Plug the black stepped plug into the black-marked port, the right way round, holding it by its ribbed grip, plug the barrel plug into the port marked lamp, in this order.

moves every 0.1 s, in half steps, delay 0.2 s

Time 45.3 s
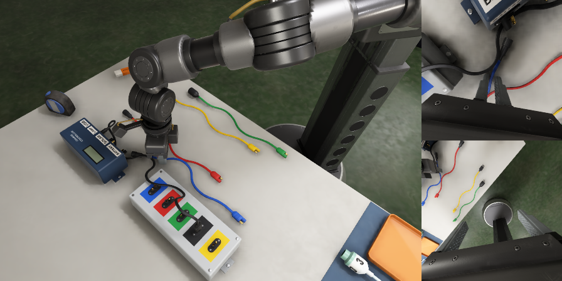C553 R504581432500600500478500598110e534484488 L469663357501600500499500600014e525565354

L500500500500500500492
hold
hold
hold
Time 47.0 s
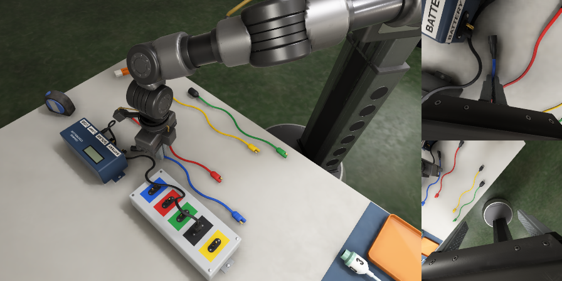C553 R504582432500600500478500598110e534485488 L468662360500600500548500588004e524565357

hold
hold
hold
hold
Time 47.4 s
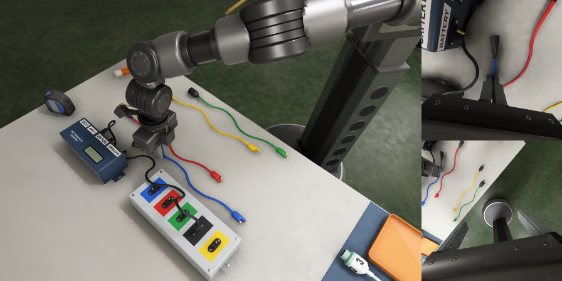C553 R504581432500600500478500598110e534484488 L467663360501600500552500585004e523565358

L500498500499502502500
L500500500500512500500
L500500500500524500500e500506500
L498500499500532500500
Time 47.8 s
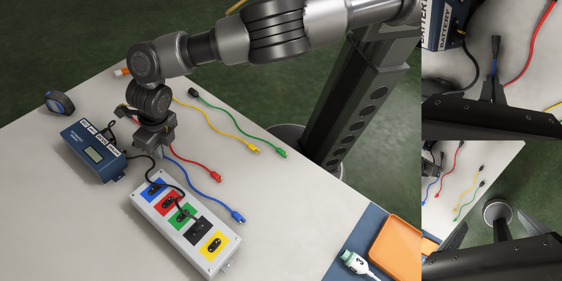C553 R504581432500600500478500598110e534484488 L467662360500600500553500585004e523565357

L498500499500536500500
L498500499500536500500e500502503
L500498500500532500500
L500500500500518500500
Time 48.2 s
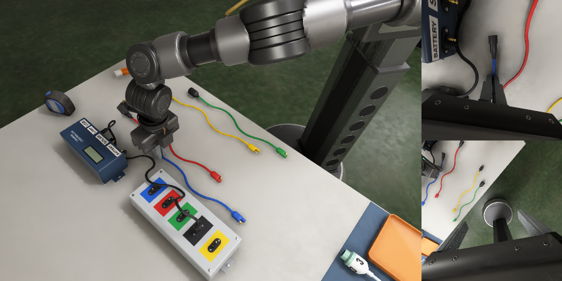C553 R504581432500600500478500598110e534484488 L467663360500600500571500570004e523566358

L500500500500508500510
L500500500
hold
hold
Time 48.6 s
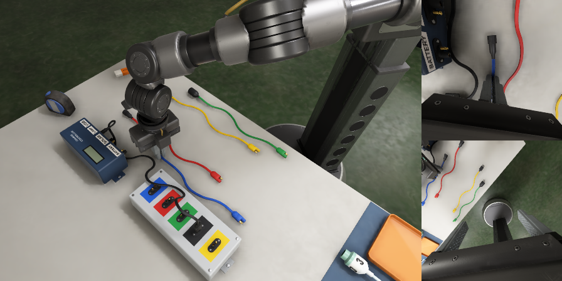C553 R504581432500600500478500598110e534484488 L467663360500600500579500561010e523566358

L500496500
L502480501
L503458502500498500500
L509432505500494500500
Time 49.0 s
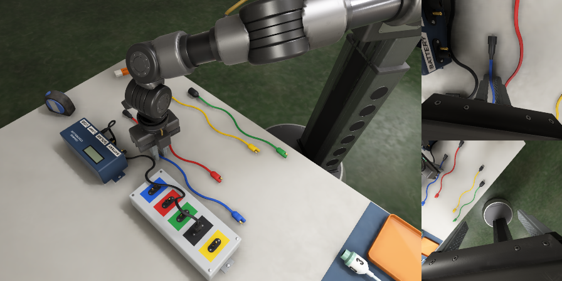C553 R504581432500600500478500598110e534484488 L467662360500600500579500561014e523564357

L519416508500488500540
L527408511500482500540
L535412514501480498540
L533424513501482498535
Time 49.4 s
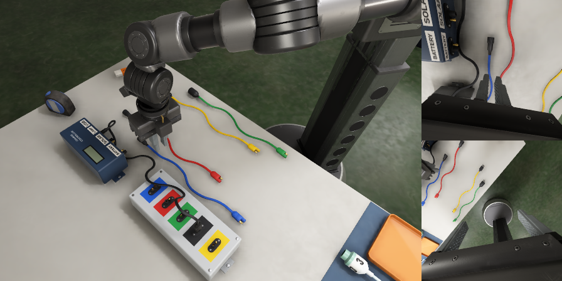C553 R503581432500600500478500598110e534484488 L469647361500600500575500566017e527552350

L527442508500486500500
L516470505
hold
hold
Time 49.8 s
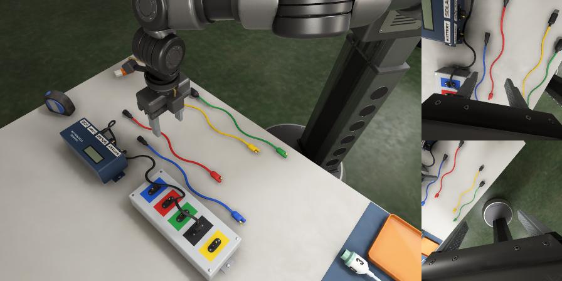C553 R504581432500600500478500598110e534484488 L475633363499600500567501574059e531544344

hold
L500500500
L500498500
hold
